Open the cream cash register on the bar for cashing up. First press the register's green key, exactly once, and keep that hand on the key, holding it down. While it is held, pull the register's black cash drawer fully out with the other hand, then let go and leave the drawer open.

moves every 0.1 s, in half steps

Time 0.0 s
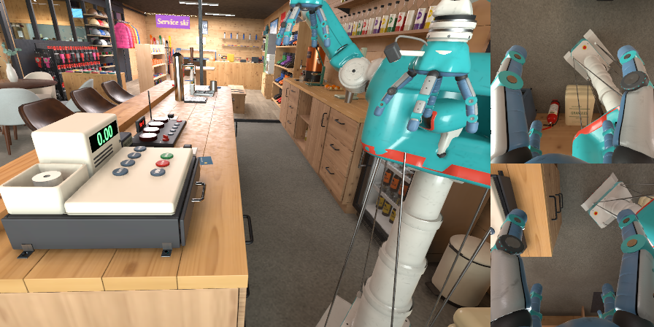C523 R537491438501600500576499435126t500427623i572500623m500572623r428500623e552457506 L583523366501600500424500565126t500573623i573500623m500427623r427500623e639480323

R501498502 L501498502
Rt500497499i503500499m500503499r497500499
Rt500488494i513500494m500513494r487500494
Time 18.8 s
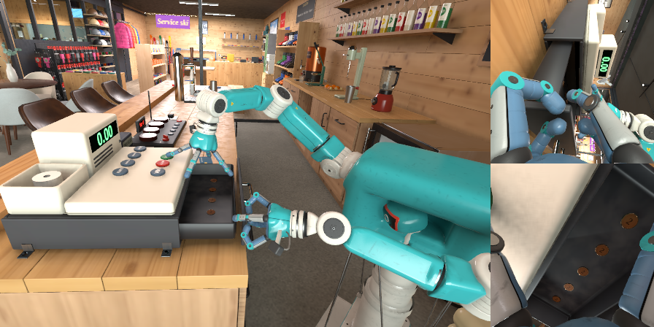C523 R468585431481598491597517482126t500395600i604500600m500604601r396500600e529540486 L501590375405514526472430435006t500500623i519500591m500481591r481500591e618592336

L516502506e507518490
L526498503e513524480
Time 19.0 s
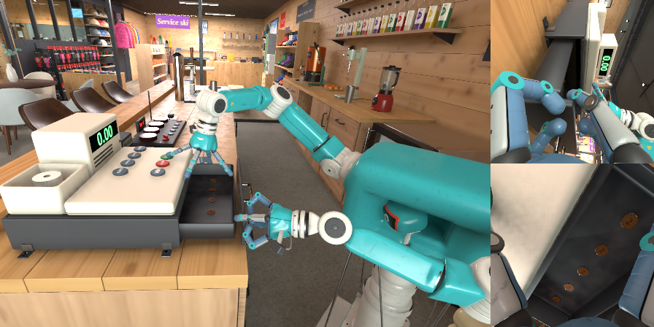C523 R468585431481598491597517482126t500396600i604500600m500604601r396500600e529540487 L502590376405514527472430435006t500500623i519500591m500481591r481500591e619594335

L541498505
Rt500500499 L557498505t500498499
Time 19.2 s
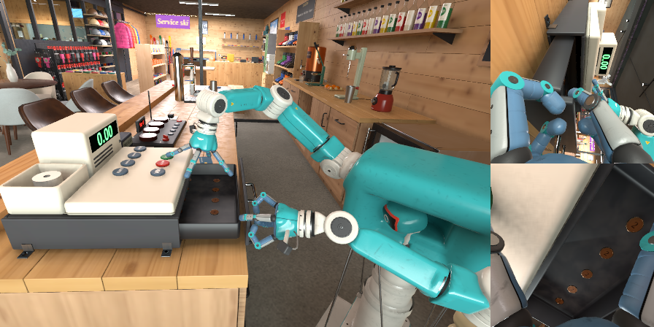C523 R467585431481598491597517482126t500396600i604500600m500604601r396500600e529540487 L506590376405514527472430435008t500502624i519500591m500481591r481500591e621597332

L566496504
L570498505t500496498
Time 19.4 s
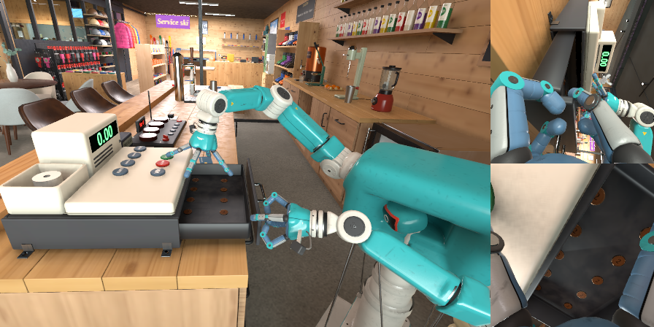C523 R467585431480598491597518482126t500397602i604500600m500604601r396500600e530540487 L514590377405514526472430435008t500502624i519500591m500481591r481500591e624602328

L564498505
Rt500498496 L555498505t500496498
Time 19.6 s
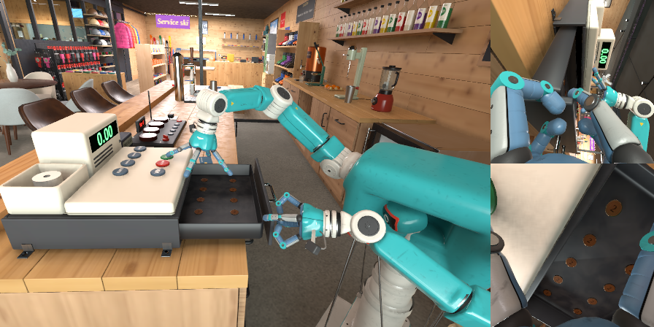C523 R467585432480598491597518482126t500398602i604500600m500604600r396500600e530540487 L521590377405514526472430435007t500501624i519500591m500481591r481500591e628606325

L543498505t500496498
L532498503e517508485
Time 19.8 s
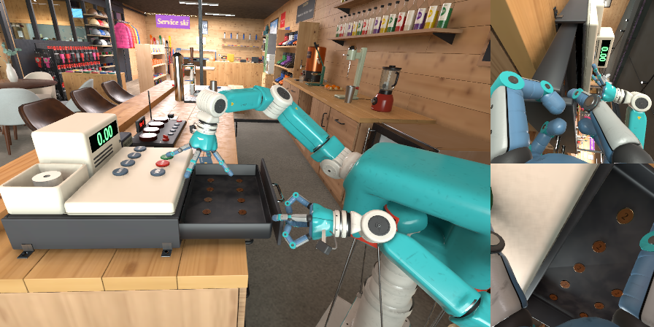C523 R468586431481598491597517482126t500395599i604500600m500604600r396500600e529540487 L526590378405514527472430435006t500501624i519500591m500481591r481500591e630608323

L524500504
L518500503
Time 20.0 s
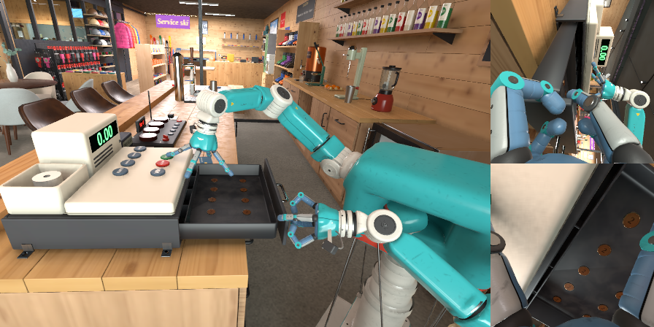C523 R468586431481598491597517482126t500395599i604500600m500604600r396500600e529540487 L528590378405514526472430435006t500500623i519500591m500481591r481500591e631608322

hold
L504498501t500494497
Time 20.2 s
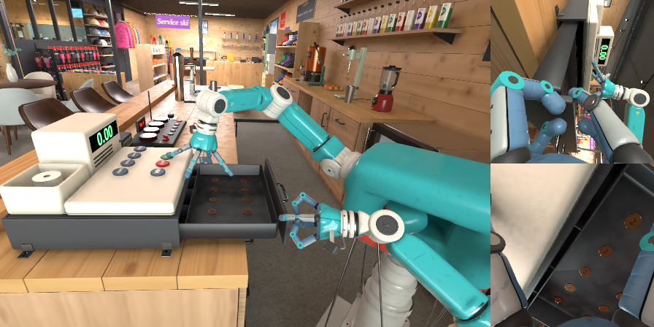C523 R468586431481598491597517482126t500395599i604500600m500604600r396500600e529540487 L529590378405514527472430435008t500503625i519500591m500481591r481500591e631609322

hold
Lt500493496
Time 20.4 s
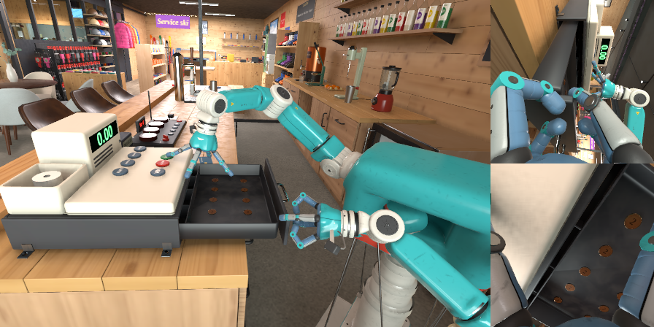C523 R468586431481598491597517482126t500395599i604500600m500604600r396500600e529540487 L529590378405514527472430435008t500503625i519500591m500481591r481500591e632609321

hold
Lt500492495
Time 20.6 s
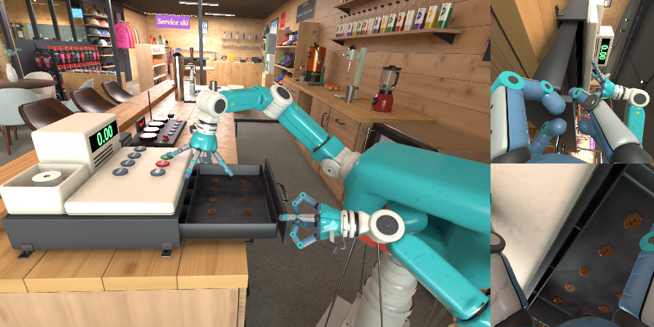C523 R468586431481598491597517482126t500395599i604500600m500604600r396500600e529540487 L529590378405514527472430435008t500503625i519500591m500481591r481500591e632609321

Rt500500499 Lt500492495
Lt500491495
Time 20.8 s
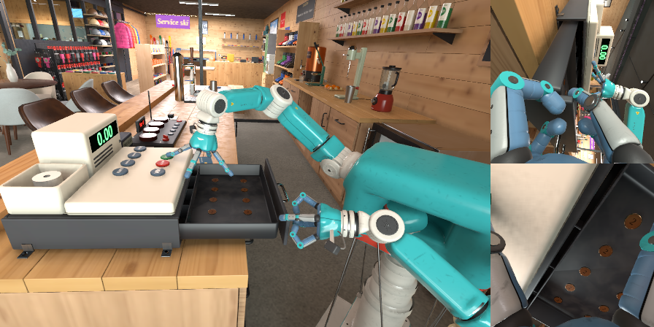C523 R468586431481598491597517482126t500395599i604500600m500604600r396500600e529540487 L529590378405514527472430435008t500502624i519500591m500481591r481500591e632609321

Lt500491495
L496496499
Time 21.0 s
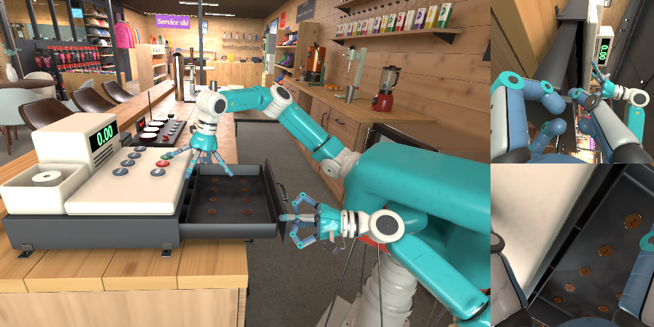C523 R468586431481598491597517482126t500395598i604500600m500604600r396500600e529540487 L529590378405514527472430435007t500502624i519500591m500481591r481500591e631609321

L488492495t500491494
R502496508 L488480487
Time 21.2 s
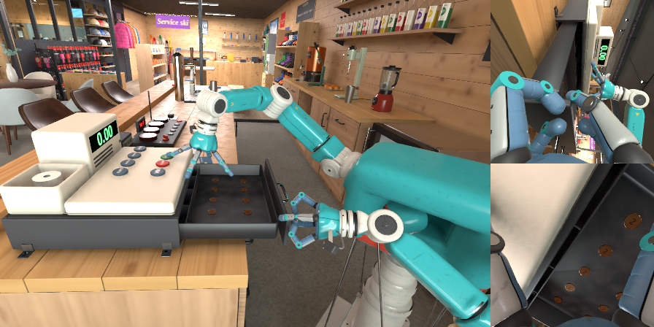C523 R468586431481598491597517482126t500395598i604500600m500604600r396500600e529540487 L528590378405514527472430435004t500498623i519500591m500481591r481500591e631608322

R502480508 L494468479
R505454505t500500499 L506460469t500502501
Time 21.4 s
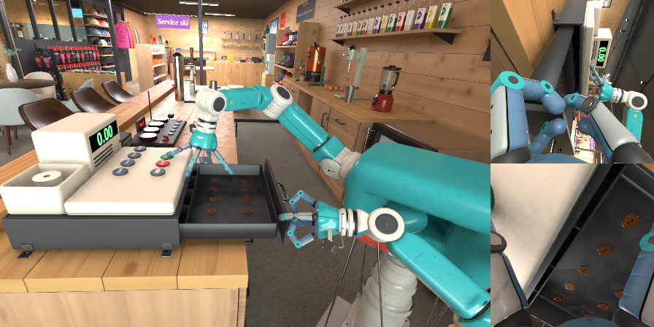C523 R468585432482598492597516482126t500396600i604500600m500604600r396500600e530539486 L527588376405514527471430435000t500494619i519500591m500481591r481500591e631605320

R509432504 L518458462t500506504e517466466
R517418501t500497496 L538460452e535470453
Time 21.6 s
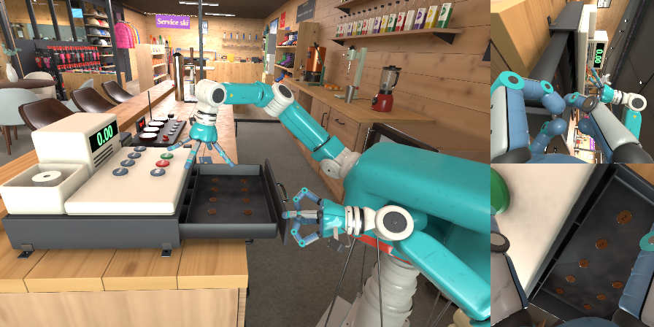C523 R469577432484598491597514481126t500399603i604500600m500604600r396500600e531537484 L529582371405514526472430435001t500496620i519500591m500481591r481500591e633602317

R526418503 L560464446t500504503e551482444
R532424503 L578470445e564492440
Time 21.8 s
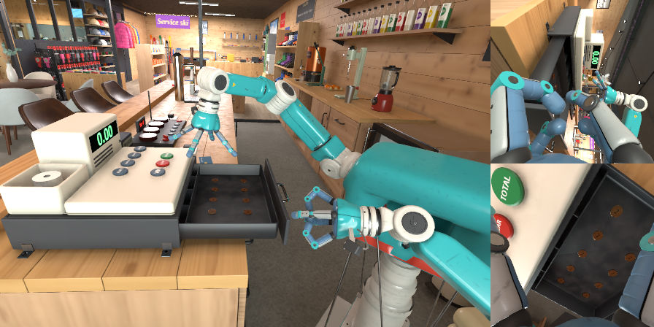C523 R471568432484598491597514481126t500398602i604500600m500604600r396500600e533535483 L535579365405514526472430435004t500499622i519500591m500481591r481500591e638599311

R534436503 L587476447e573496442
R530452504 L574482459e566496454
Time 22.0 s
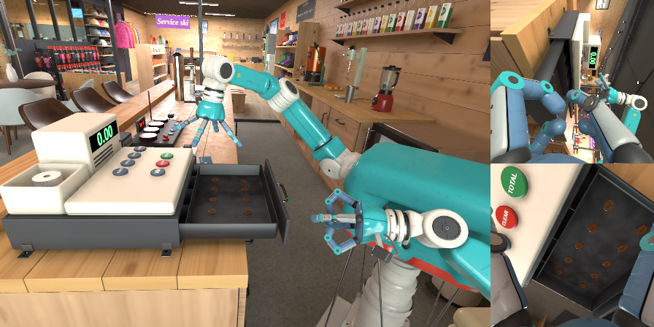C523 R475561432484598491597514482126t500397601i604500600m500604600r396500600e535533482 L544576359405514526472430435005t500500623i519500591m500481591r481500591e646599304

R524468504 L555490472
R513484503 L529494486
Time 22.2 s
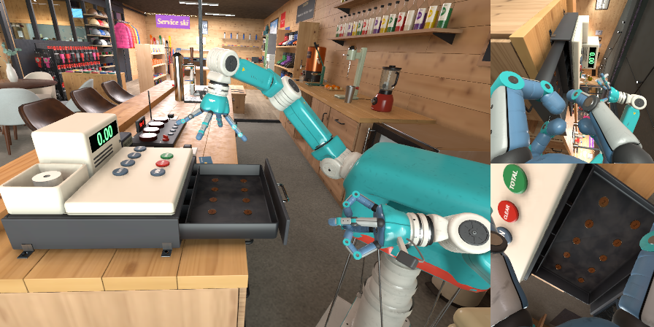C523 R478558433484598491597514481126t500397601i604500600m500604600r396500600e536532483 L551575355405514526472430435005t500500623i519500591m500481591r481500591e652599301

hold
hold
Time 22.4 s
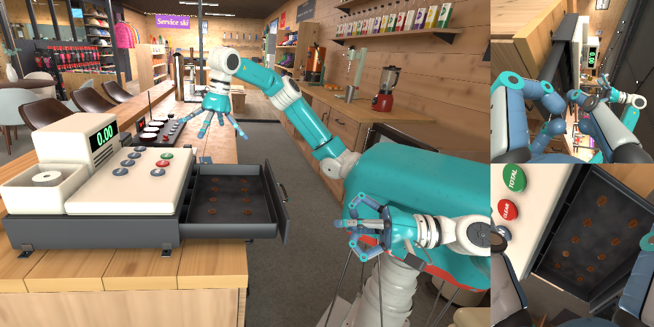C523 R478557433485598491597514481126t500397601i604500600m500604600r396500600e536531483 L552575354405514527471430435005t500500623i519500591m500481591r481500591e653599300

R501498502
hold
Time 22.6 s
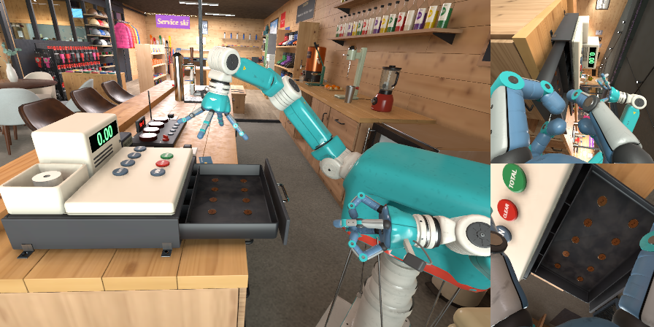C523 R478557433485598491597514482126t500397601i604500600m500604600r396500600e536531483 L552575354405514527471430435005t500500623i519500591m500481591r481500591e653599300

hold
R501496502
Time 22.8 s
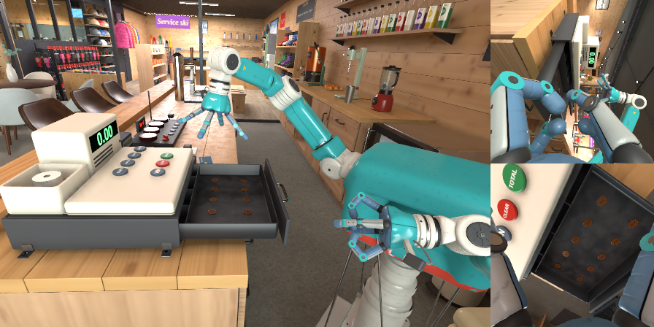C523 R478557433485598491597514482126t500397601i604500600m500604600r396500600e536531483 L552575354405514527471430435005t500500623i519500591m500481591r481500591e653599300

hold
R502496501
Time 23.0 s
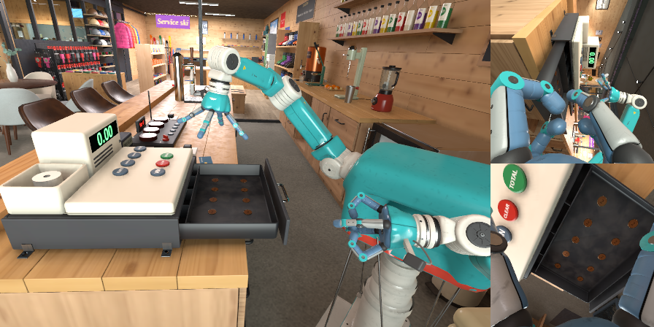C523 R478557433485598491597514482126t500397601i604500600m500604600r396500600e536531483 L552575354405514527471430435005t500500623i519500591m500481591r481500591e653599300

hold
hold
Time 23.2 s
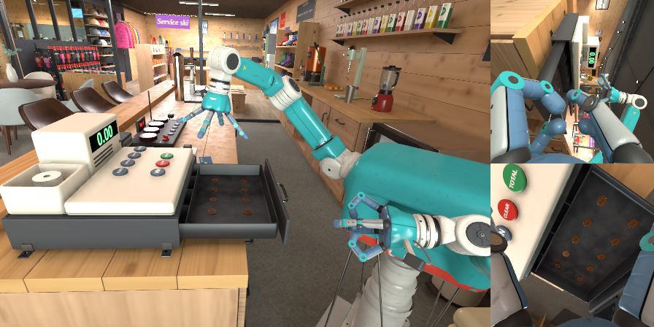C523 R478557433485598491597514482126t500397601i604500600m500604600r396500600e536531483 L552575354405514527471430435005t500500623i519500591m500481591r481500591e653599300

hold
hold
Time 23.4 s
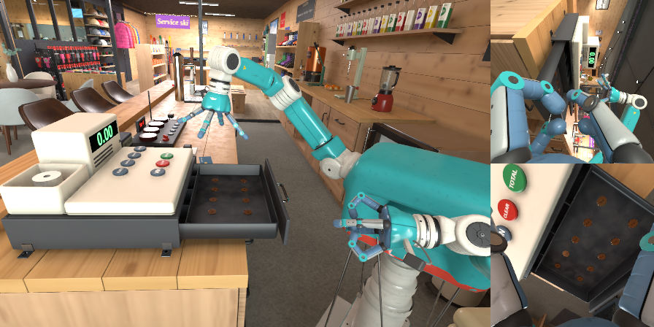C523 R478557433485598491597514482126t500397601i604500600m500604600r396500600e536531483 L552575354405514527471430435005t500500623i519500591m500481591r481500591e653599300

hold
hold
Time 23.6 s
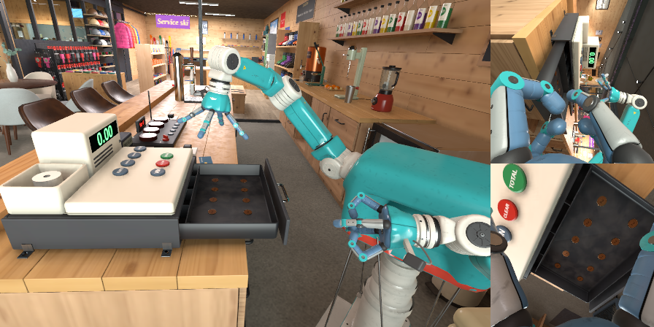C523 R478557433485598491597514482126t500397601i604500600m500604600r396500600e536531483 L552575354405514527471430435005t500500623i519500591m500481591r481500591e653599300

hold
hold
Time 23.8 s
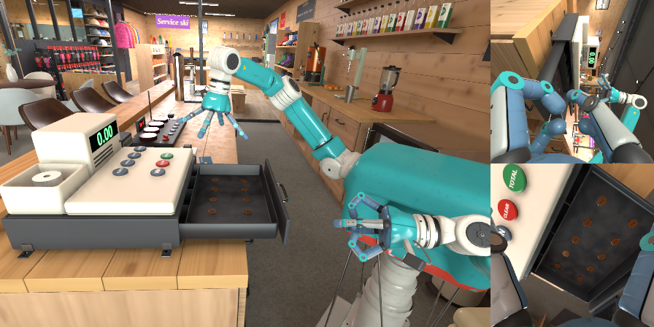C523 R478557433485598491597514482126t500397601i604500600m500604600r396500600e536531483 L552575354405514527471430435005t500500623i519500591m500481591r481500591e653599300

hold
hold
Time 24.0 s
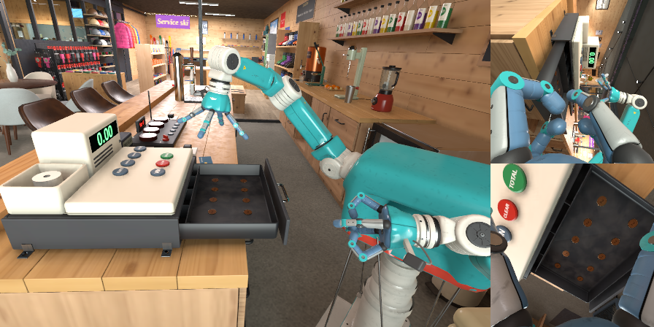C523 R478557433485598491597514482126t500397601i604500600m500604600r396500600e536531483 L552575354405514527471430435005t500500623i519500591m500481591r481500591e653599300

hold
hold
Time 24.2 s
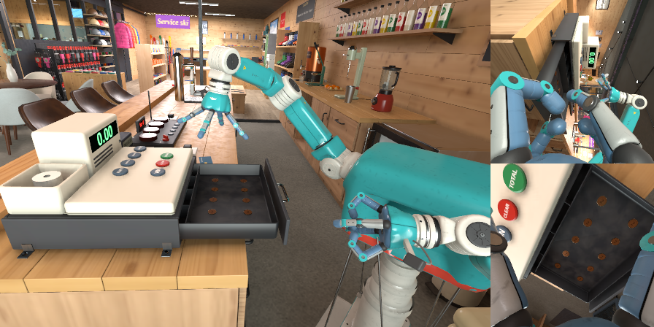C523 R478557433485598491597514482126t500397601i604500600m500604600r396500600e536531483 L552575354405514527471430435005t500500623i519500591m500481591r481500591e653599300

hold
hold
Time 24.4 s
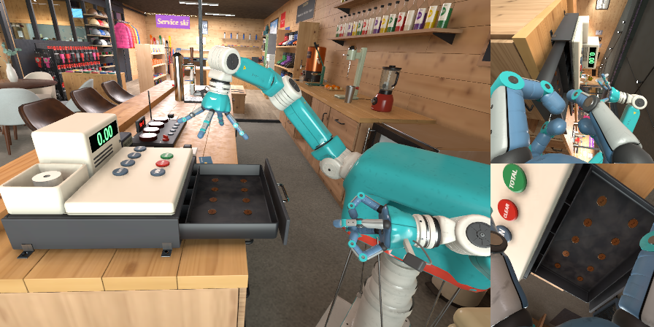C523 R478557433485598491597514482126t500397601i604500600m500604600r396500600e536531483 L552575354405514527471430435005t500500623i519500591m500481591r481500591e653599300

done
